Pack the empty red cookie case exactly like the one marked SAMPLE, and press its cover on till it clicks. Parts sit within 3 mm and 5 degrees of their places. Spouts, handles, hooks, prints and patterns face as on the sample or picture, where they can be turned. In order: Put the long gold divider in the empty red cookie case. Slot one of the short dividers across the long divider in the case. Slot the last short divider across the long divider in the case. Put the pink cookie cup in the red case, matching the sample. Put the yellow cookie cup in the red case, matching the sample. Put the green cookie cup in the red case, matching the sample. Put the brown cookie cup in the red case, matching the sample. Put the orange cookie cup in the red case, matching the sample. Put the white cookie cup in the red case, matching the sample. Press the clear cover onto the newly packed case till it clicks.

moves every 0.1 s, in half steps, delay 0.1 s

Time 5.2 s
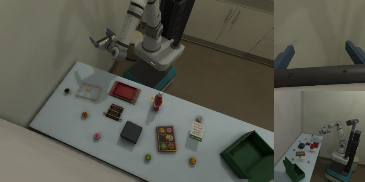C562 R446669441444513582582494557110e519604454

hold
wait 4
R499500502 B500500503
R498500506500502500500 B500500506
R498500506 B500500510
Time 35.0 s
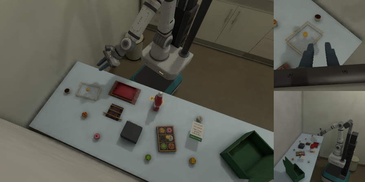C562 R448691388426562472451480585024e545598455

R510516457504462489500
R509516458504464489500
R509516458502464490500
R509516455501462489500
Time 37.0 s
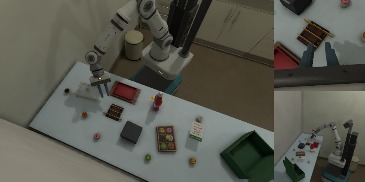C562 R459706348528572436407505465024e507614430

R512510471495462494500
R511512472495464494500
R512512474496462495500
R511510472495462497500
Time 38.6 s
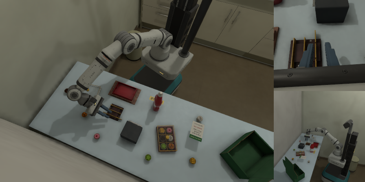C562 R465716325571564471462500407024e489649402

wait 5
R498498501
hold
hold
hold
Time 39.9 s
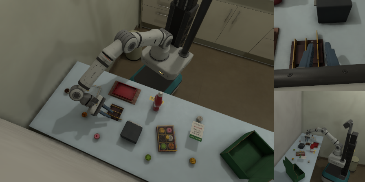C562 R468720326571564471461501408024e490647402

R511536504
R504524502
R501512502
hold
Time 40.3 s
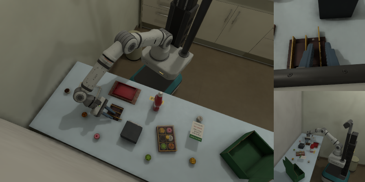C562 R470726327571564471461502408024e489648401

R500500500
R500500500503500500477
R500500500
R500498500500500500500
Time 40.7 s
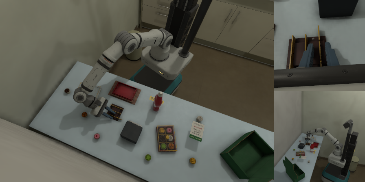C562 R470726327571564471461503408017e489649401

hold
hold
hold
hold
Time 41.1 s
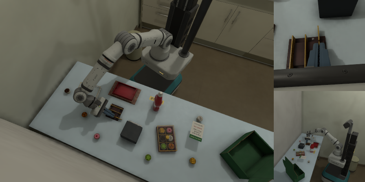C562 R469726326571564471460502408001e489649401

hold
R501488502
R503472503
R506452513
R511442528
R522448555500500503500
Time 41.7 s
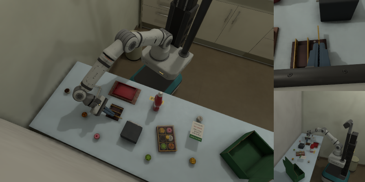C562 R470719328571564471460502408001e492642404

R532466580
R537482595
R538494596503498503500
R540500598
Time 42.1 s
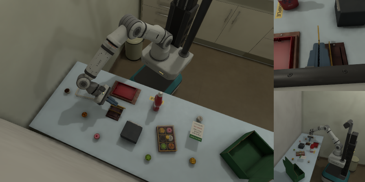C562 R477713345570565471460501408001e499627416

R540504598501500504500
R536510593
R532516580501498502500
R520524551
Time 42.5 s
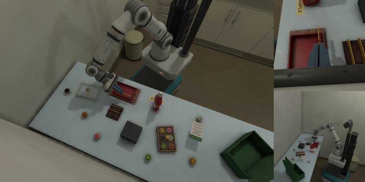C562 R485714365568567471460501408001e505617426

R508528525
R501520507
hold
hold
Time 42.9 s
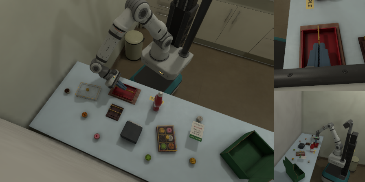C562 R487719370569567472461501408001e504617426

hold
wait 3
R502500499
R503504500
R503506500
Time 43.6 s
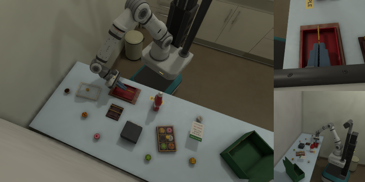C562 R488719369569567472461501408001e504617426

R503508500
R502508499
R502506499
R502504499
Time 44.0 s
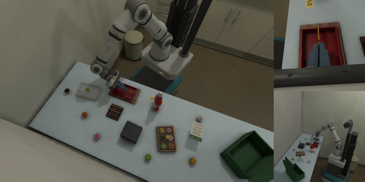C562 R488721369569567472461501408001e503618425

R503506500
R500508500499500498500
R498510501497500497500
R498508501499500496500
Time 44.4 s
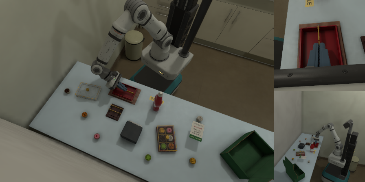C562 R488722369570566471461501408001e502619425

R500508500499500496500
R500508500
R498506501499502498500
R498504501
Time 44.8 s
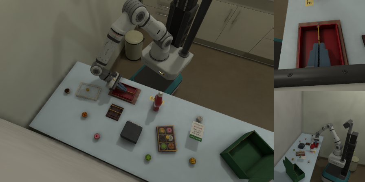C562 R488724369571564471461501408001e500620424

R500506500
hold
R500502500
hold
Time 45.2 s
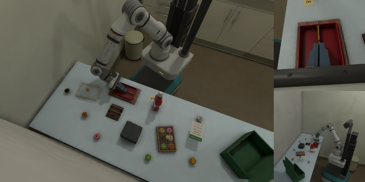C562 R488725369571564470460501408001e500621424

hold
R500500500500500500515
hold
hold
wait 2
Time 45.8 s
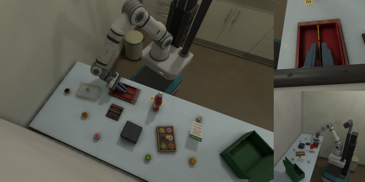C562 R488725369571564470460501408016e500621424

hold
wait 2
R500484500500500500508
R499468496
R489462469
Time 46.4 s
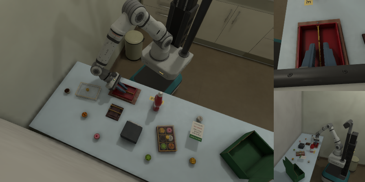C562 R488723369571564470460501408020e501619425

R477468440
R469480418
R465486411500500500500
R467492413501500502500
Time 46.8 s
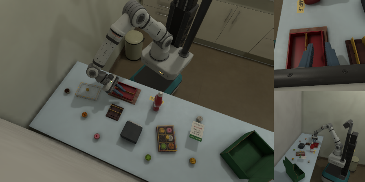C562 R483717356571564471461501408024e499624418

R472496421
R479496442
R486498462
R494498481
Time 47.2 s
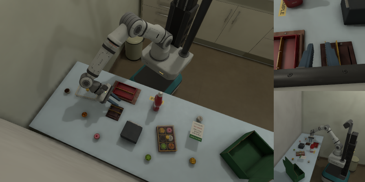C562 R477716342570565472461502408024e496632411

hold
hold
hold
hold
R509510498
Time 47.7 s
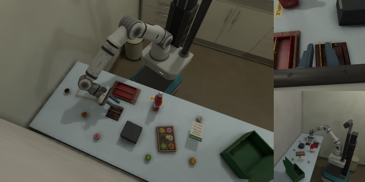C562 R476716340570565471461502408024e496632411

R516522494
R518536493
R513542497
R507536499
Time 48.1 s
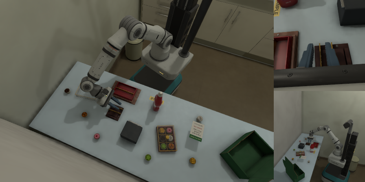C562 R479721339570565471461502408024e496634409

R503524500
R500512500
hold
hold
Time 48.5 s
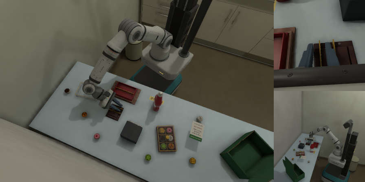C562 R480726339570565471461502408024e495635408

R500498500500500500476
hold
hold
hold
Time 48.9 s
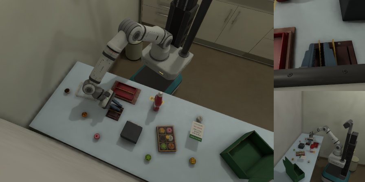C562 R480726339570565471461502408008e495635408

hold
hold
hold
hold
R500486500
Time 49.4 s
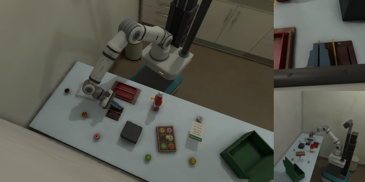C562 R480726339570565471461502408001e495635408

R501472502500502500500
R503458503500512500500
R504456505500522500500
R504462507500532500500
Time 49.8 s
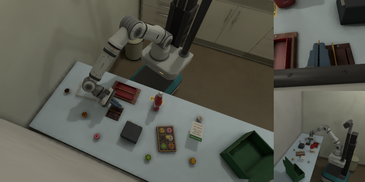C562 R480719339568565465453502412001e498629412

R504474510501536502500
R506482513501538502500
R507486515501540502500
R507490518501540502500
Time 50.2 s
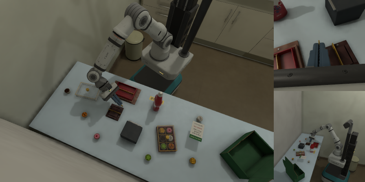C562 R481714342555566449431502428001e505619420

R507492518501540502500
R507494518501538502500
R506494519503538500500
R507496520503540500500
